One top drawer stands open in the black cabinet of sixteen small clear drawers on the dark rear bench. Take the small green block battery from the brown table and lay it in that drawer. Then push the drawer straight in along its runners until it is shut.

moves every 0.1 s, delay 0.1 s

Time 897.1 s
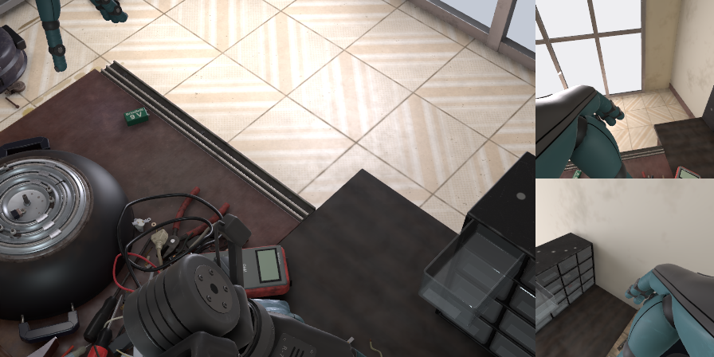C552 R515698348512590542590508457096t515488623i521606624m504606625r487607622e497656249 L440698465538588473443499418096t515512623i521394624m504394625r487393622e337713458

hold
R500502500 L500502500
R500508500e500508500 L500508500e500508500
R500516500e500516500 L500516500e500516500
R500522500e500521500 L500522500e500521500
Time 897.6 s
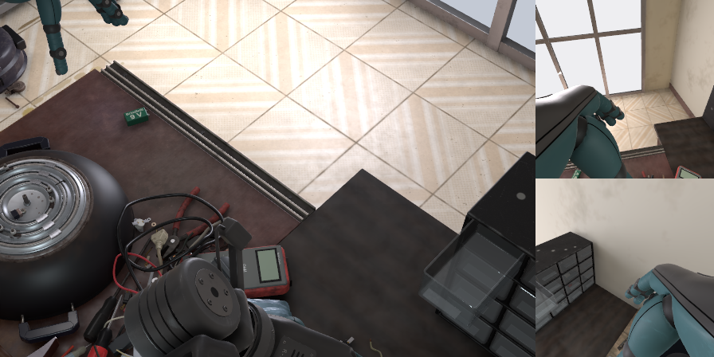C552 R515702348512590542590508457096t515488623i521606624m504606625r487607622e497659249 L440702465538588473443499418096t515512623i521394624m504394625r487393622e337716457

R500526500e501523500 L500526500e498523499
R500525500e501523500 L500525500e498523499
R500521500e500521500 L500521500e499521500
R500520500e500521500 L500520500e500521500
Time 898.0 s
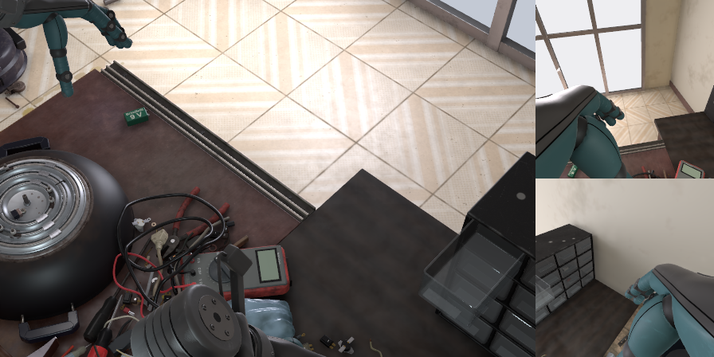C552 R515712348512590542590508457096t515488623i521606624m504606625r487607622e497669249 L441713465538588473443499418096t515512623i521394624m504394625r487393622e336726457

R500520500e500521500 L500520500e500521500
R500520500e500520500 L500519500e501520500
R500519500e500519500 L500519500e500520500
R500519500e500519500 L500519500e500519500
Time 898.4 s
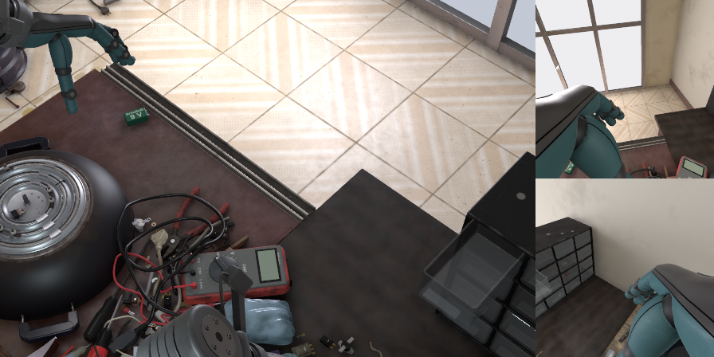C552 R515721348512590542590508457096t515488623i521606624m504606625r487607622e497678249 L441721465538588473443499418096t515512623i521394624m504394625r487393622e336735457

R500516500e499518500 L500516500e501518501
R500510500e498514500 L500510500e503513502
L500503500
R500499500
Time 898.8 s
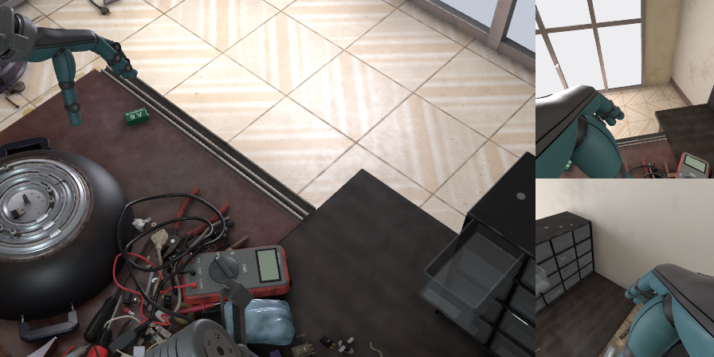C552 R515725348512590542590508457096t515488623i521606624m504606625r487607622e497683249 L440726465538588473443499418096t515512623i521394624m504394625r487393622e337740458

hold
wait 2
Lm500501500
Li498500500m500515500r500508501
Li496500500m500547485r500538496
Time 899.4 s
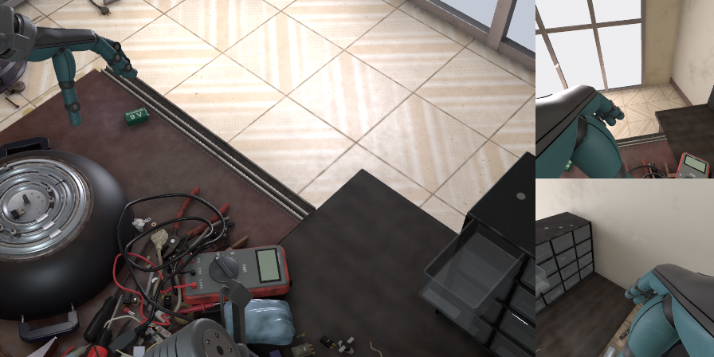C552 R515725348512590542590508457096t515488623i521606624m504606625r487607622e497683249 L440726465538588473443499418096t515512623i521394624m504394625r487393622e337740458

Li495500500m501555465r502563471
Lm502542453r502554450
Li498500500m502518464r503528454
Lr501505473
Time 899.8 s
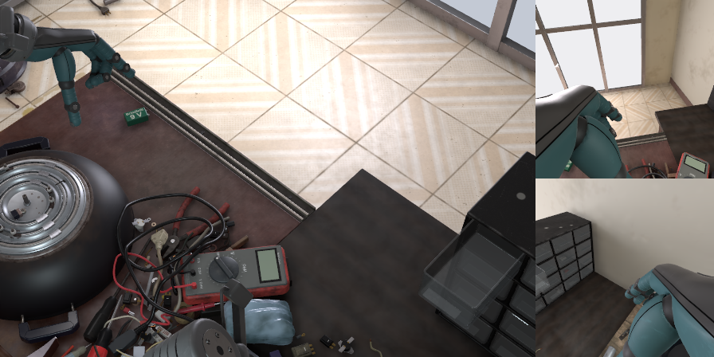C552 R515725348512590542590508457096t515488623i521606624m504606625r487607622e497683249 L440726465538588473443499418074t515512623i516395624m505451592r489455595e337740458

hold
Lr500499495
B503500495
B514500482
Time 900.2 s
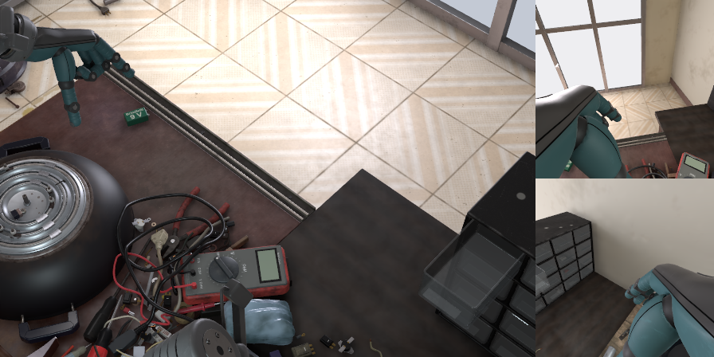C552 R515725348512590542590508457096t515488623i521606624m504606625r487607622e496683249 L441726465538588473443499418072t515512623i516395624m506457575r490460567e338740458

B528500465
B539501449
B546503440
B547505439
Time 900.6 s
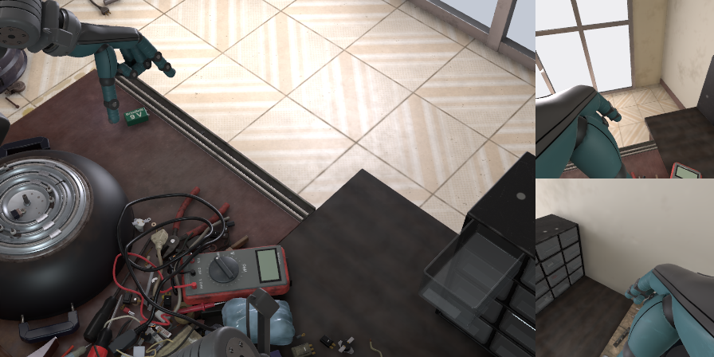C552 R524725342517590540584508447096t515488623i521606624m504606625r487607622e494683245 L465726467534588468434499425072t515512623i516395624m506457575r490460566e366740474

B543506445
B533506456
B519505473
hold
